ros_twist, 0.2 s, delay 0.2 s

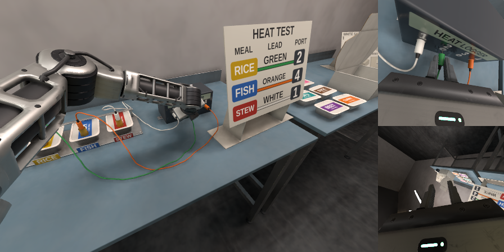R 123 -503 342, 81 -40 -42, 3 75 -66, 32. L 657 194 54, 65 26 -71, 64 -69 34, 15. Base. Head 17 38. Camera 123 25 422, 75 23 -61, 29 -96 0

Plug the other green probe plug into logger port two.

right_twist: {linear: {x: 0.000, y: 0.000, z: 0.000}, angular: {x: 0.00, y: 0.00, z: 0.00}}
right_gripper: {position: 0.032}
left_twist: {linear: {x: 0.010, y: 0.009, z: 0.002}, angular: {x: 0.00, y: 0.00, z: 0.00}}
left_gripper: {position: 0.000}
cmd_vel: {linear: {x: 0.000, y: 0.000}, angular: {z: 0.00}}
head: {pan: 0.00, tilt: 0.00}
